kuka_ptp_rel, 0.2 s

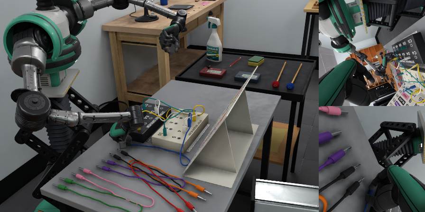R joints 20 64 -42 101 105 -85 -148, 308 -238 819, 17 44 -88, -93 37 0, 3, tips 14 34 124, 16 60 125, 7 43 68, -10 41 61, -22 40 55. L joints 106 41 -124 70 0 83 -2, 509 107 1075, 26 -86 -43, 95 30 -1, 8, tips 15 -30 124, 15 -63 125, 6 -43 74, -10 -40 66, -22 -39 59. Torso joints 314. Base. Camera 519 -1346 1550, -5 89 -46, 100 2 -7

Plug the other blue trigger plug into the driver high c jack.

R: PTP_REL {A1 1.33, A2 -0.58, A3 -0.05, A4 0.62, A5 -0.24, A6 -1.76, A7 0.66}
R: GRIP(0.0)
R: SET_thumb({thumb_x 0.5, thumb_y 1.6, thumb_z -0.3})
R: SET_index({index_x 0.8, index_y -0.9, index_z -0.2})
R: SET_middle({middle_x 0.0, middle_y 0.1, middle_z -1.1})
R: SET_little({little_x -0.3, little_y 0.0, little_z -1.3})
L: PTP_REL {A1 -0.06, A2 -0.06, A3 0.01, A4 -0.15, A5 0.02, A6 0.08, A7 -0.02}
L: GRIP(8.5)
